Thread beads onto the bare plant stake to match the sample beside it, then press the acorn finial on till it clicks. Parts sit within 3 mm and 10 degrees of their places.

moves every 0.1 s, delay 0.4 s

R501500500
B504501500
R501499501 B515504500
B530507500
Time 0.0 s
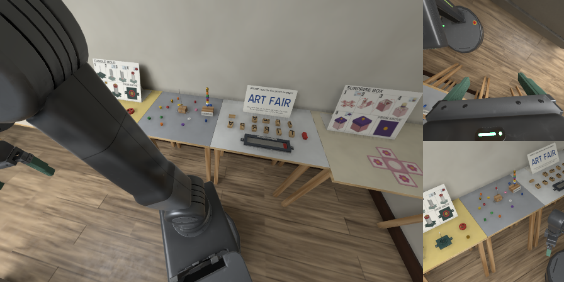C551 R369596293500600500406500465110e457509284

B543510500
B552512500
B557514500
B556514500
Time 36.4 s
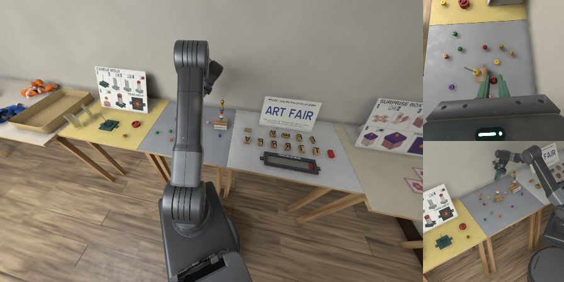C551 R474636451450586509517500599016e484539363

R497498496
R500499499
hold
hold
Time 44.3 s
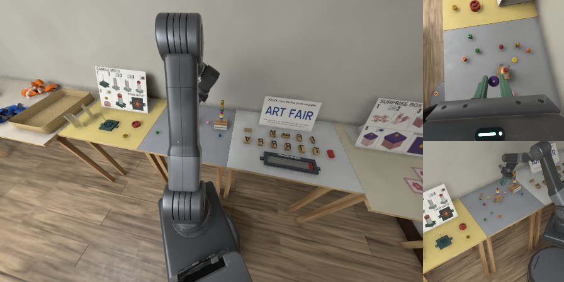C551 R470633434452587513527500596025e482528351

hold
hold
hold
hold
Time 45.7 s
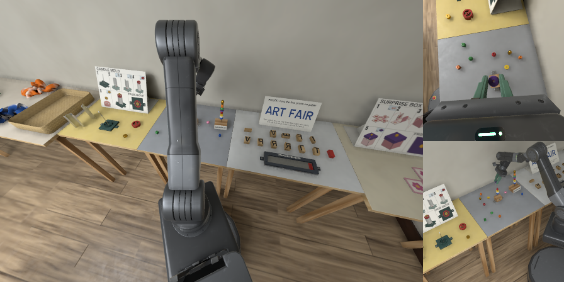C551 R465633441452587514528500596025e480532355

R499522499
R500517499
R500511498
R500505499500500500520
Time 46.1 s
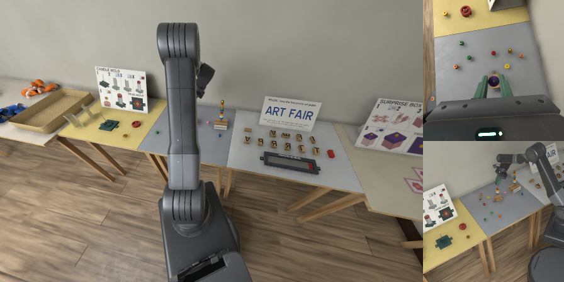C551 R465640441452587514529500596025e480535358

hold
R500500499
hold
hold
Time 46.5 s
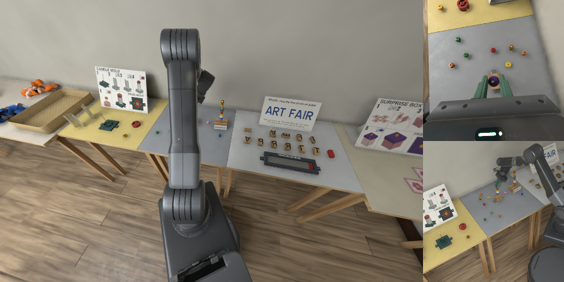C551 R465647441452587514529500596025e480537361

hold
hold
hold
R490494499
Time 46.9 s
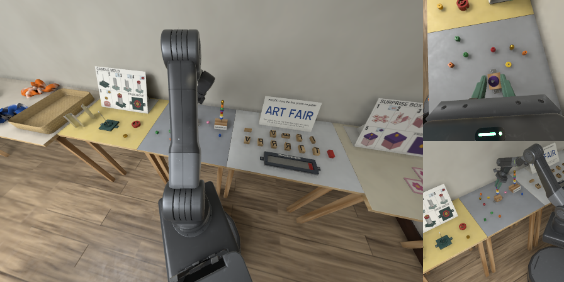C551 R466647441452587514529500596045e480537361

R479489498
R466485496
R458484494
R453490490
R453500485
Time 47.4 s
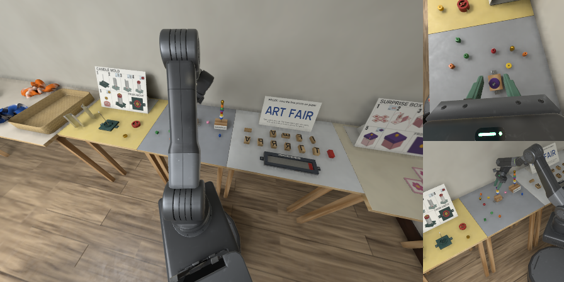C551 R461645441452587514529500596045e478536360

R459516480
R467530476
R475540475
R481544476
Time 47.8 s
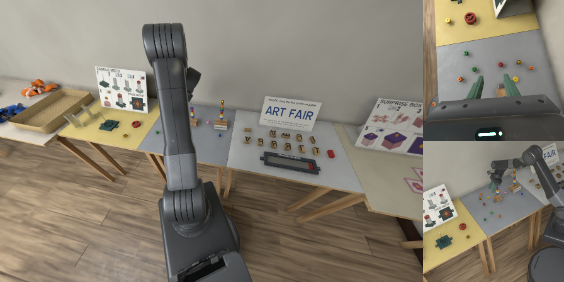C551 R443641438452587514529500596045e469533355

R485543478
R488540481
R491530485
R495520490
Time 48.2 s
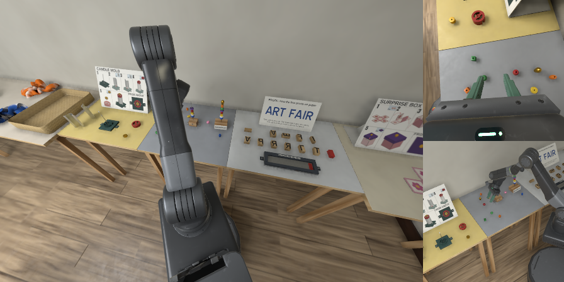C551 R431657428452587514529500596045e462536357

R498509494
hold
R500499499
hold
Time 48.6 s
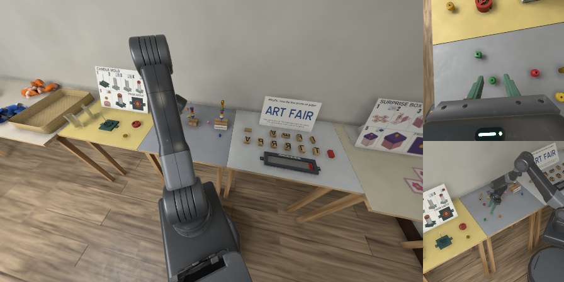C551 R427671422452587514529500596045e458541362

R500501499
R499505499
R499510499
R499515500
R500517500
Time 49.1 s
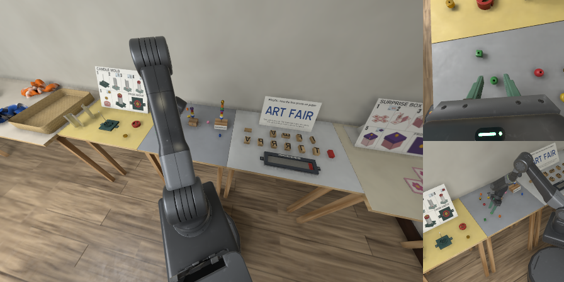C551 R427672421452587514529500596045e458542362

R500515499
R500511499
R500506499
R501503499
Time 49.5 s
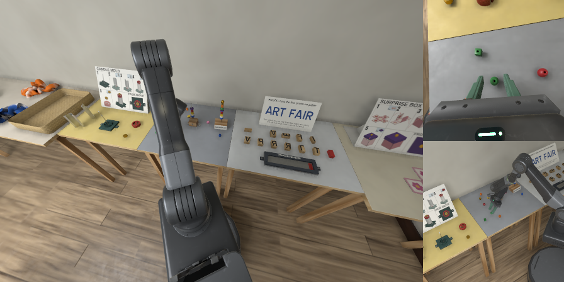C551 R426677421452587514529500596045e457546365

hold
hold
R500499499500500500460
R500499499500500500460
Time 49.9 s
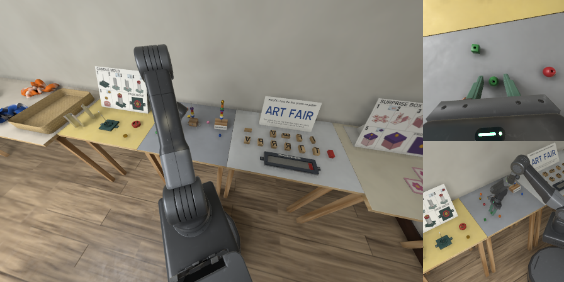C551 R426682421452587514529500596045e457548367

R500499499501500500460
R500499499501500500468
hold
hold
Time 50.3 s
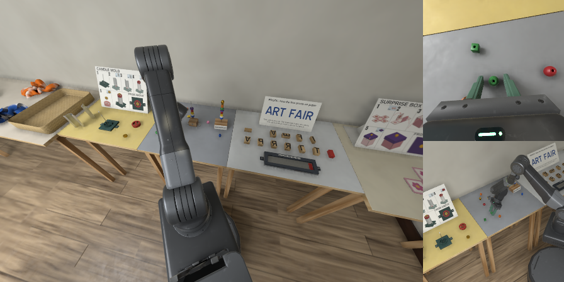C551 R427682421452587514529500596032e457548367

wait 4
R501490500
R502479500
R507466500
R512458501
R518454504
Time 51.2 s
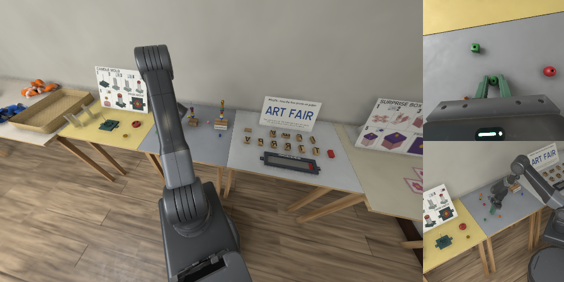C551 R427681421452587515529500596022e457547366

R523454505
R527455507
R530457509
R532460512
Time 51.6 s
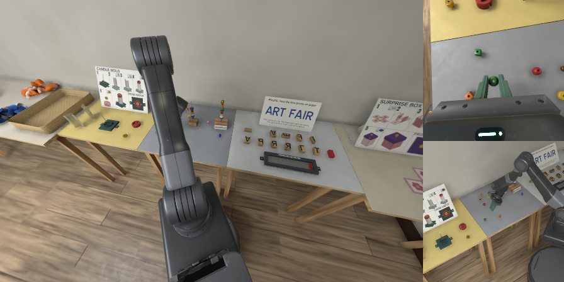C551 R430666422452586515529499596022e462537358

R533463514
R534466518
R535469520
R534474522
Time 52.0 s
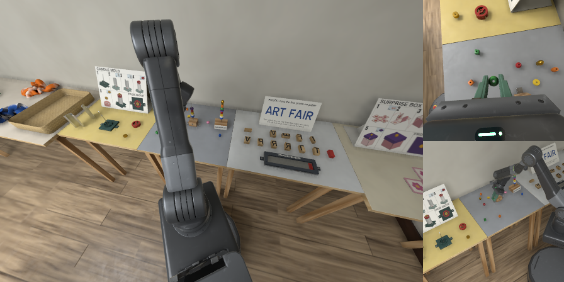C551 R442648426452586515529499596022e470529351

R531479522
R523486518
R515492513
R508496506
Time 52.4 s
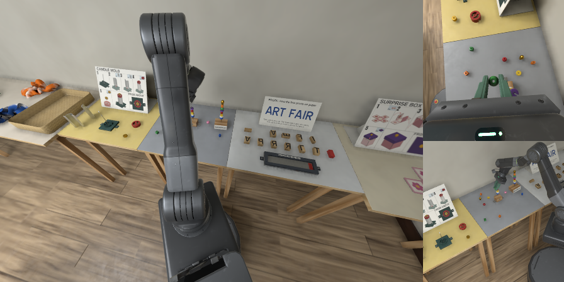C551 R458632435452587515529500596022e477528350

hold
hold
hold
hold
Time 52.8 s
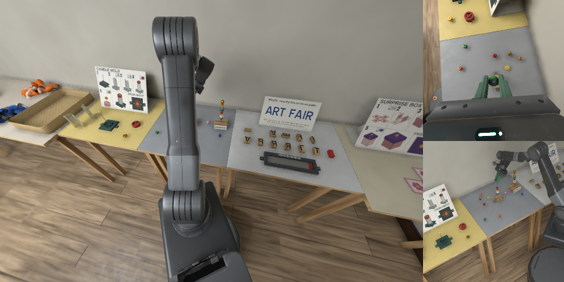C551 R466629441452587515529500596022e480530353

hold
R498502499
R498504499
R498506499
R499507499
